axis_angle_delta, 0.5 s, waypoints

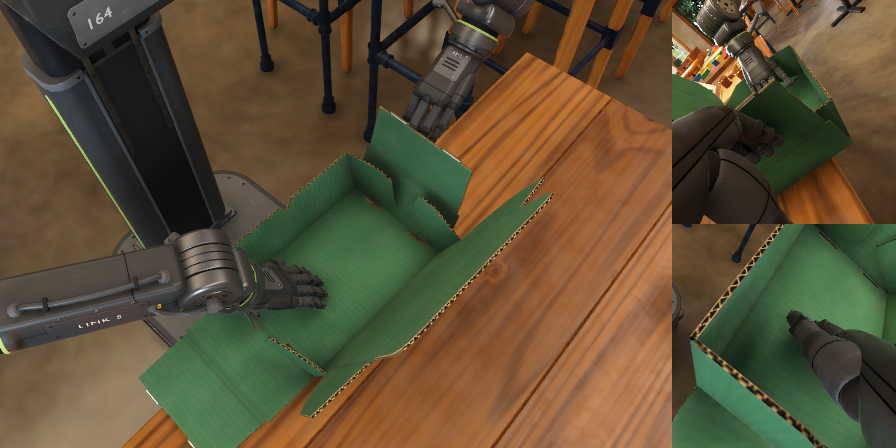R 412 -136 796, -4 -27 -96, 20 94 -28, 25, tips 46 87 62, 23 120 81, 4 129 85, -15 122 82, -33 103 71. L 417 202 889, 0 -14 -99, -4 99 -14, 81, tips 13 11 103, 18 -89 104, 3 -89 105, -11 -90 102, -24 -87 86. Base. Camera 702 -281 1532, -36 37 -86, 74 67 -2

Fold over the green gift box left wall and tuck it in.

right position: 0.1 1.0 4.0; rotation: -0.88 0.42 0.21 3.0; gripper: 1.8; thumb: 0.0 0.0 0.0; index: 0.0 0.0 0.0; middle: 0.7 -1.3 1.3; ring: 0.0 0.0 0.0
left position: 0.1 0.0 -0.1; thumb: 0.0 0.0 0.0; index: 0.0 0.0 0.0; middle: 0.0 -0.1 -0.1; ring: 0.0 0.0 0.0; little: 0.0 -0.1 0.0
base: 0.0 0.0 0.0
